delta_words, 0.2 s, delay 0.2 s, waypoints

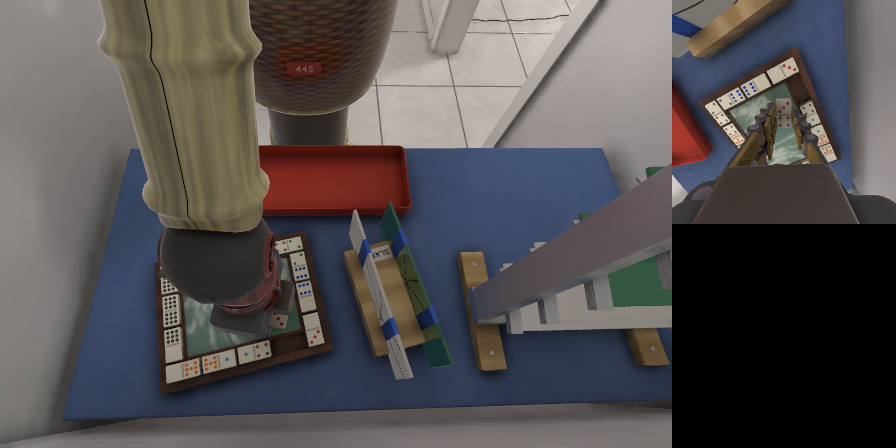R -80 541 96, 0 100 0, -18 0 -98, 24. Base. Camera 1374, 3 91 41, 100 -4 0

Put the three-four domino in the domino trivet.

R right 29 down 8 near 34 tipnear 1 ccw 24 close 10 B500499500
